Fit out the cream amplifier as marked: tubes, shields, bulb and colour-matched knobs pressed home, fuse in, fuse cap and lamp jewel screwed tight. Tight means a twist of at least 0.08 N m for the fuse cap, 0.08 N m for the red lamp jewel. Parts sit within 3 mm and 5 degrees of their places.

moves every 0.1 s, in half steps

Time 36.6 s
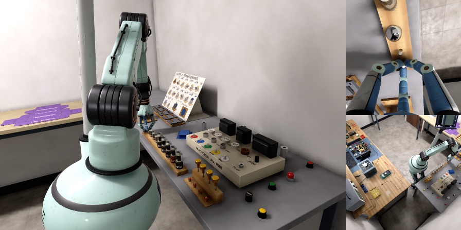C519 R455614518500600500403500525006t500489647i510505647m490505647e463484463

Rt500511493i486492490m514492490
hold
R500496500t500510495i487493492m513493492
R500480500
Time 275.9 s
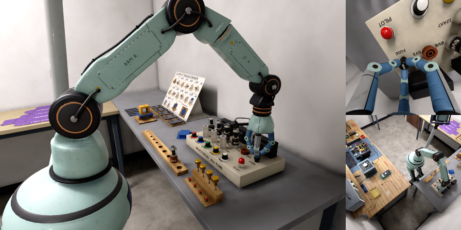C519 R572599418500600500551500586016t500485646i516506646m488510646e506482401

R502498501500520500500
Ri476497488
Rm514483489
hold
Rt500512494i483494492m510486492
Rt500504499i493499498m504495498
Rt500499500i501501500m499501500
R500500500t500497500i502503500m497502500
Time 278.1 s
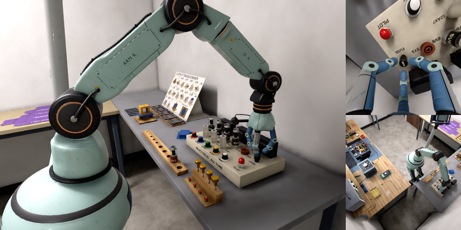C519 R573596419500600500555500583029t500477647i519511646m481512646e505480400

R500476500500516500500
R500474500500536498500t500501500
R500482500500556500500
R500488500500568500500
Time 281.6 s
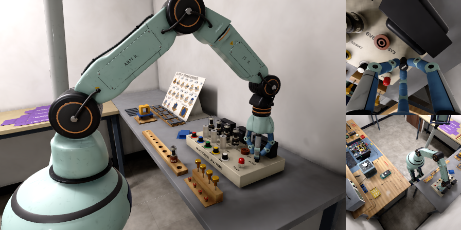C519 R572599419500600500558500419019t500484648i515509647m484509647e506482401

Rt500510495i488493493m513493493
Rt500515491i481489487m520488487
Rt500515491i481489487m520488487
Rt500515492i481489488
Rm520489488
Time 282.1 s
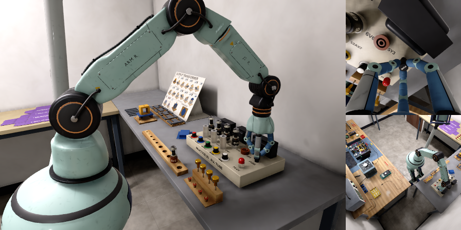C519 R572600419500600500558500419016t500485646i514508646m485508646e507482401

R500498500500504498500i482490489
R500498500500510498500
R500498500500516500500
R500498500500516500500
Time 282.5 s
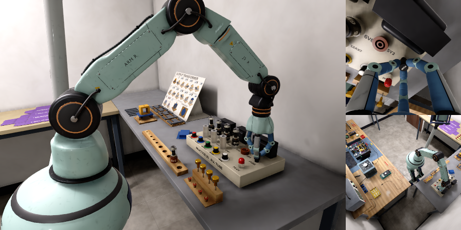C519 R572600419500600500551500414016t500485646i514507646m486509646e506482401

R500498500500516500500
R500498500500516500500
R500498500500516500500
R500498500502516500500i479493488m517487488
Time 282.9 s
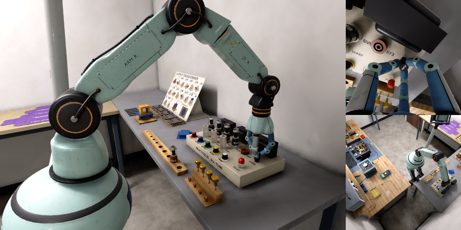C519 R572600419500600500541500409016t500485646i515506646m487510646e506482401

R500498500502516500500
R502498500500516500500m516485489
R502498500500518500500
R500498502500520500500i478495489m515484489
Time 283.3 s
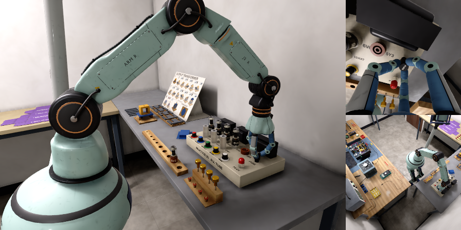C519 R572600419500600500529500404016t500485646i516505646m488510646e506482401

R500498500500522500500
R502498500500522500500i477496488
R502498500500522498500m514482489
R500498500500522498500i477498488m514481488
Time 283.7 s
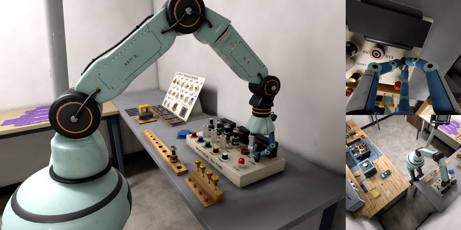C519 R572600419500600500514500401016t500485646i515504646m488511646e506482401

R500498500500522500500
R500498500500522500500
R500498500500522500500i476500488m514480488
R500498500500522500500
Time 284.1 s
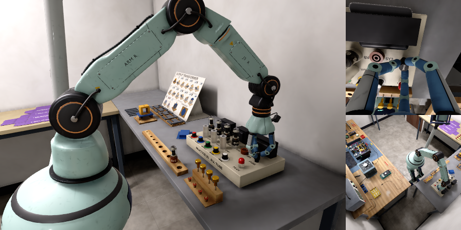C519 R572600419500600500498500400016t500485646i515504645m488512646e506482401

R500498500500522500500i475502489m513478488
R500498500500520500500
R500498500500522500500t501514493i475504489m512476488
R498498500500522500500
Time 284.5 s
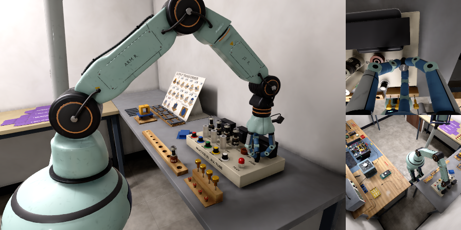C519 R572600419500600500483500401016t500485646i515505646m488512646e506482401

R498498499500518500500t501514493m512475487
hold
R498498500
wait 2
Rt500508496i490498495m508488494
Rt500501500i500499500m501500500
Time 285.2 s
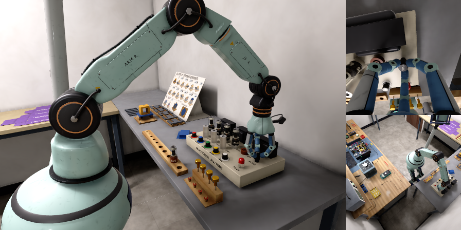C519 R573600419500600500478500403016t500484646i513507646m487512646e506482401

Rt500498500i502501500m498501500
Rt500496500i503503500m496501500
Ri501502499
hold
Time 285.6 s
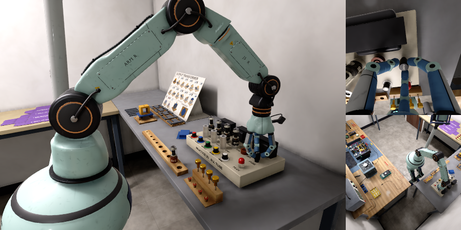C519 R572599419500600500477500403024t500481646i517509646m485513646e506482401

hold
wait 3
R500498500
R500494500t500499500i501501501m498498500
R500486500
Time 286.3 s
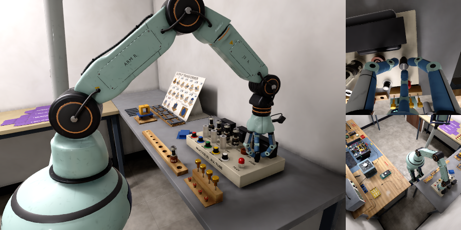C519 R572598419500600500477500403025t500479646i518509646m483512646e506481401

R500480500i501501501m498498500
R500478500
R500482500i500501500
R500488500
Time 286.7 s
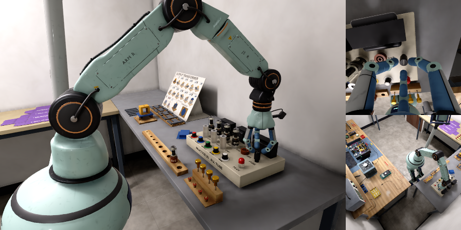C519 R572594419500600500477500403026t500479646i518510647m482511646e505479400

hold
hold
hold
R500480500t500490500i509505500m491504500
R498462500500498500500
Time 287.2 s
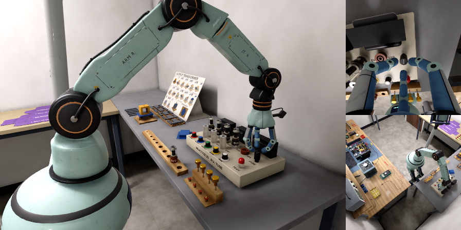C519 R572593419500600500477500403031t500476647i520512646m480512646e504478400

R488462501500486500500m493504500
R477472506500470500500
R461484509500450500500
R452494514500434500500
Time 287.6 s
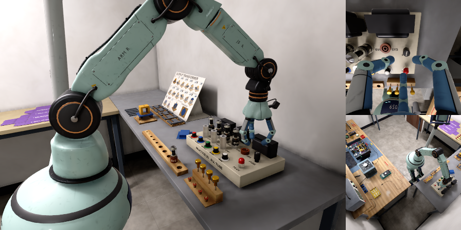C519 R568586420501600500499500400046t500469647i527515647m473516647e498473400

R444500515498424500500
R442502514499422502500
R442504514500422502500
R442504514500422502500
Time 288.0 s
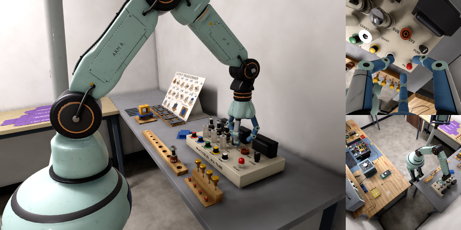C519 R555586423500600500554500416046t500469647i527516647m473516647e492467401

R442504514500422502500
R444502515500422500500
R444502515500424500500
R442504514500424502500
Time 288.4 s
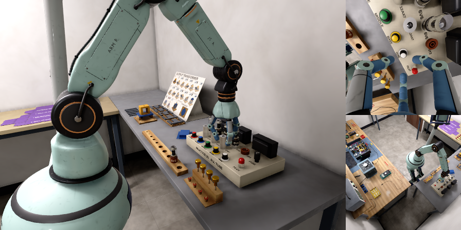C519 R543587426501600500591499459046t500469647i527516647m473516647e485462402

R444504514500422502500
R444504514500422502500
R442504516500422502500
R444504515500424500500
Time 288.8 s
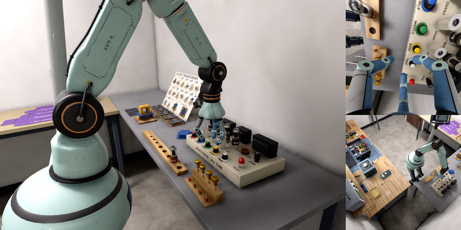C519 R530588429500600500599500517046t500469647i527516647m473516647e479459402

R442504514500422500500
R442504514500422502500
R444504514500422502500
R442504516498422500500
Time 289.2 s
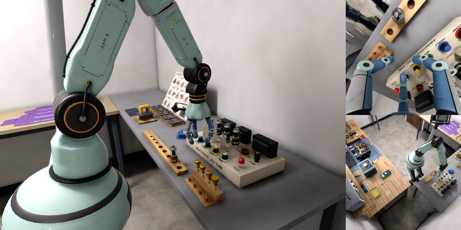C519 R517589432500600500573500569046t500469647i527516647m473516647e473456402

R442506516500424500500
R442506514500422502500
R444506514500422502500
R444506514500424500500
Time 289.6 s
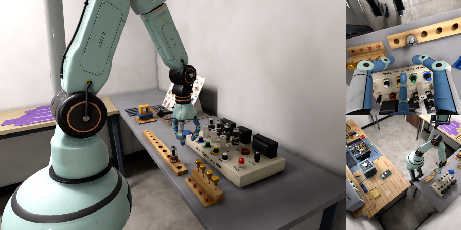C519 R505590436500600500523500597046t500469647i527516647m473516647e468454403

R448506515500428500500
R455508511500438502500
R469512507500458502500
R482516504500476500500
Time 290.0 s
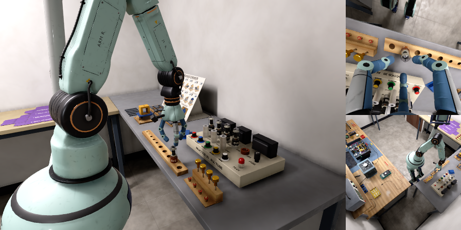C519 R495592438500600500478500598046t500469647i527516647m473516647e466454405

R494512501500490500500
R498504500
hold
hold
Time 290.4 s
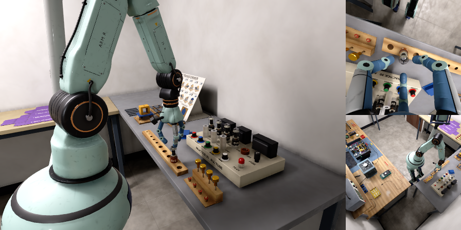C519 R494593438500600500474500597046t500469647i527516647m473516647e466454406

R500510500t500505500i496498500m504498500
R500524500
R500534502t500505500i496498500m504497500
R500538502t500505500i496498500m504497500
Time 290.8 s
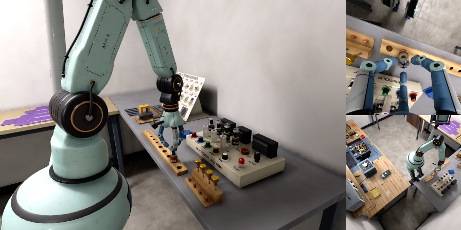C519 R494599438500600500474500597037t500475646i523513647m477513647e469456409

R500532500t500505500i496497500m504497500
R500522500t500505500i496497500m504498500
R500510500t500505500i496497500m504498500
R500504500t500505500i496498500m504498500
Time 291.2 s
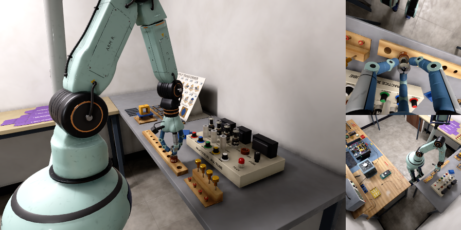C519 R494603438500600500474500597026t500481647i519511647m481511647e473459412

Rt500501500i499500500m501500500
Rt500506497i491495496m508495496
Rt500512494i484491491m516490491
Rt500516492i479488488m521488488
R500496500i481488489
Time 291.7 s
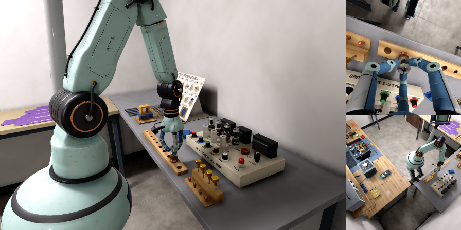C519 R494603438500600500474500597023t500482646i517510646m482510646e473459412

R500480500
R504460499m520489489
R526446498500496500500i481489489
R555440497500492500500
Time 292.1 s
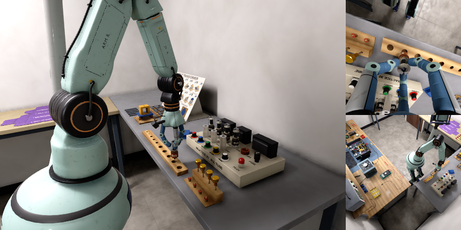C519 R497595438500600500473500596023t500482646i517510646m482510646e469456407

R581442495498490500500
R596448496498488500500
R604454496500486500500
R606460495500486500500
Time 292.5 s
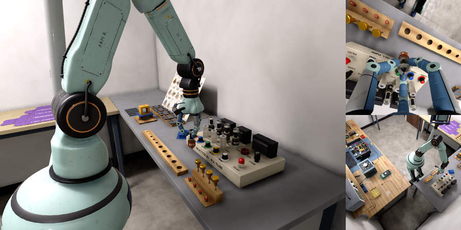C519 R516584437499600500464500593023t500482646i517510646m482510646e471455403

R606464495500486500500
R608464495500486498500
R608470495500486498500
R610476494500486498500
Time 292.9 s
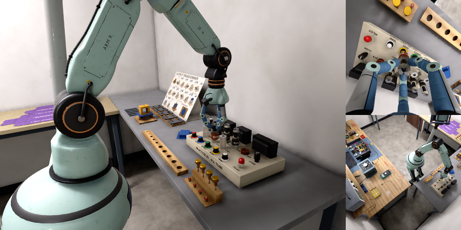C519 R539576436499600500455499589023t500482646i517510646m482510646e479459403

R612486494500486498500
R606500495500486498500
R587524495500488498500
R565544497500492498500
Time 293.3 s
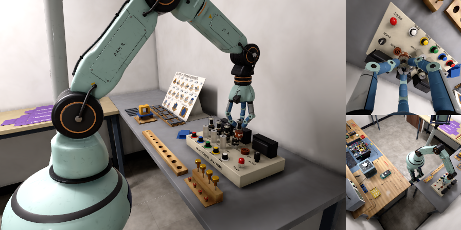C519 R562577435499600500446500584023t500482646i517510646m482510646e493469405

R537548499
R515540501500498498500
R500522500
R498506500
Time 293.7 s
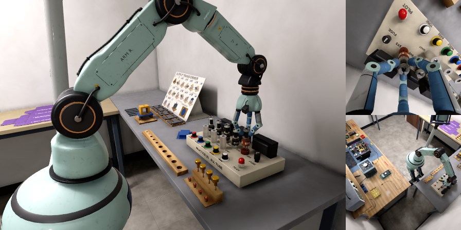C519 R567585435500600500444500583023t500482646i517510646m482510646e499475406

hold
hold
R500504500
R500508498
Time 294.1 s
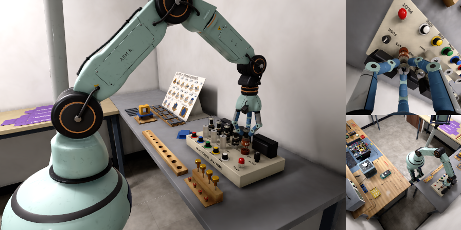C519 R567585435500600500444500583023t500482646i517510646m482510646e498475406

R500510498
R502508500
R502508500
R500508500
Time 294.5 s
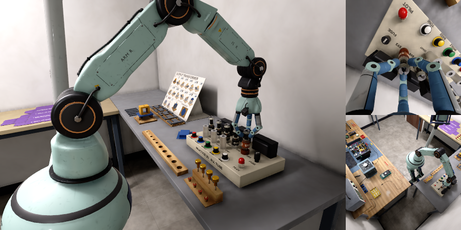C519 R567587435500600500444500583023t500482646i517510646m482510646e499476407

R500508500
R500506500
hold
hold
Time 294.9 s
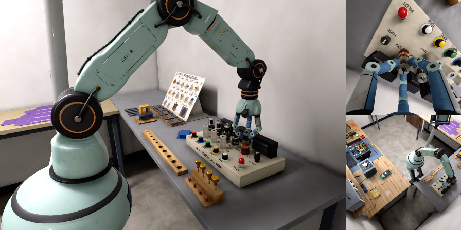C519 R567588435500600500444500583023t500482646i517510646m482510646e500476407

hold
R500506500t500522487i472484481m529484480
R500514500t500528482i466481473m535480472
R500520500i466480473m535480471
R500520500
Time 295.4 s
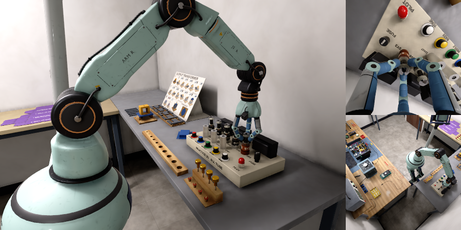C519 R567591435500600500444500583022t500483645i517510645m483510646e500477407

R500522500
R500528500
R500528502500500502500
hold
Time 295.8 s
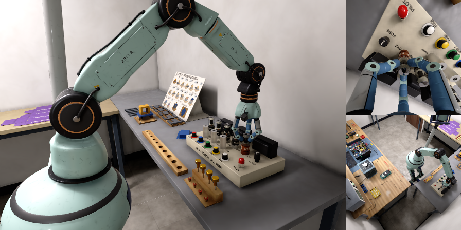C519 R567591434501600500444500583021t500483645i517509645m483510645e501478407

R500518502
R500508502m534480473
R500500502
R500494502
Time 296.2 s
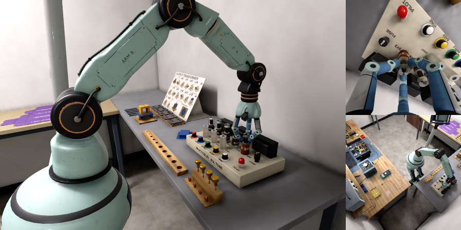C519 R567591434500600500444500583021t500483645i517509645m483510645e501478407

R500492502
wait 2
R500496502t500515493i481489489m520489489
R500500502t500501500i499500500m501500500
Rt500498500i502501500m498501500
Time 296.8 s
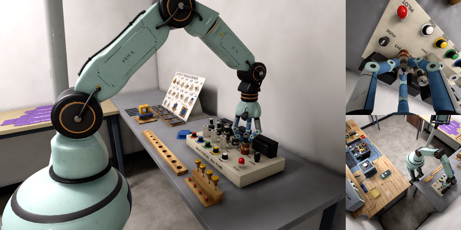C519 R567591435500600500444500583024t500481646i518509646m482510646e501477407

Rt500496500i503502500m497502500
Rt500493500i505504500m494503500
R500502500t500492500i506504500m495503500
hold
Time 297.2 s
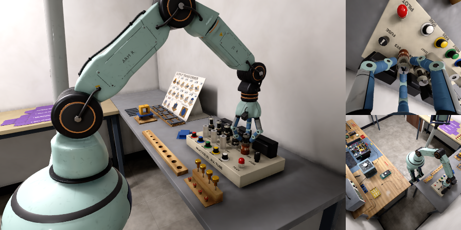C519 R567591435500600500444500583037t500474646i523513646m477513646e501478407

Ri502501501m498501501
R500488500t500495501i504503501m495503501
R500470500
R493444496
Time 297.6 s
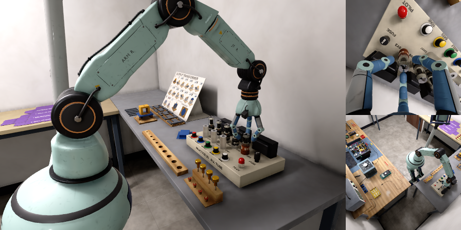C519 R567588435500600500444500583047t500468647i527516647m473515647e499476407

R479420491t500499500m499501500
R459412483
R436424474
R418442466
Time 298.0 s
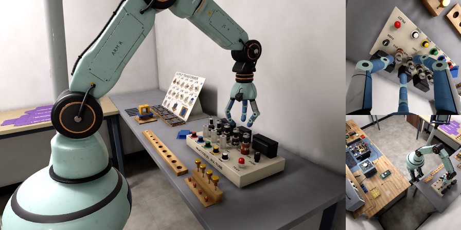C519 R558571431500600500444500583050t500467647i528517647m472516647e488464402

R409454462
R407462463
R413470465
R429478470
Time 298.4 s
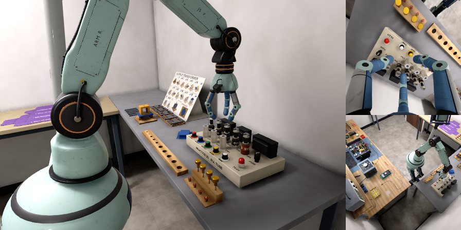C519 R539562423501600500444500583050t500467647i528517647m472516647e470453395

R450484479
R472492488
R489498497
hold
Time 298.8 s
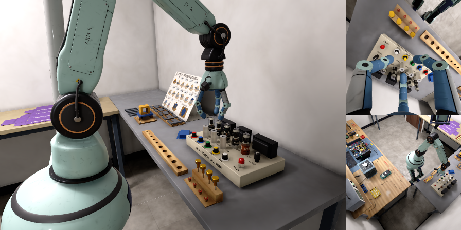C519 R532560420500600500444500583050t500467647i528517647m472516647e463450392

hold
hold
hold
hold
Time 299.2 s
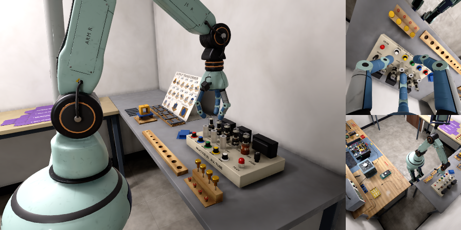C519 R532560420500600500444500583050t500467647i528517647m472516647e463450392

hold
hold
hold
hold
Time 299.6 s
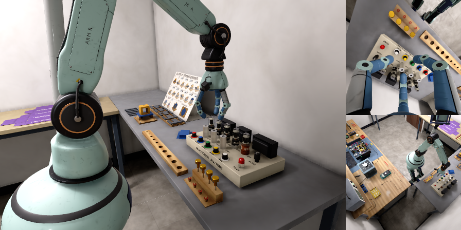C519 R532560420500600500444500583050t500467647i528517647m472516647e463450392

done
